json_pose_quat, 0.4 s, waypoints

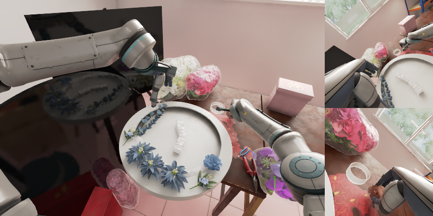R 815 -118 31, 25 -3 -97, 96 -8 25, 27, tips 15 27 121, 21 67 123, 4 71 123, -12 64 119, -28 66 107. L 520 169 309, 0 0 -100, -99 11 0, 93, tips 15 10 122, 21 -103 119, 4 -105 123, -13 -106 119, -28 -102 98. Camera 128 28 631, 69 25 -68, 34 -94 0
{"right": {"position": [0.815, -0.118, 0.031], "rotation": [0.098, 0.730, 0.672, 0.082], "gripper": 0.027, "thumb": [0.015, 0.027, 0.121], "index": [0.021, 0.067, 0.123], "middle": [0.004, 0.071, 0.123], "ring": [-0.012, 0.064, 0.119], "little": [-0.028, 0.066, 0.107]}, "left": {"position": [0.520, 0.169, 0.309], "rotation": [0.000, 0.669, -0.743, 0.000], "gripper": 0.093, "thumb": [0.015, 0.010, 0.122], "index": [0.021, -0.103, 0.119], "middle": [0.004, -0.105, 0.123], "ring": [-0.013, -0.106, 0.119], "little": [-0.028, -0.102, 0.098]}}

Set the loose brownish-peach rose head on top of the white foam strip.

{"right": {"position": [0.806, -0.110, 0.080], "rotation": [0.092, 0.722, 0.681, 0.082], "gripper": 0.010, "thumb": [0.016, 0.034, 0.120], "index": [0.020, 0.064, 0.123], "middle": [0.004, 0.067, 0.122], "ring": [-0.012, 0.062, 0.119], "little": [-0.028, 0.064, 0.107]}, "left": {"position": [0.519, 0.169, 0.310]}}
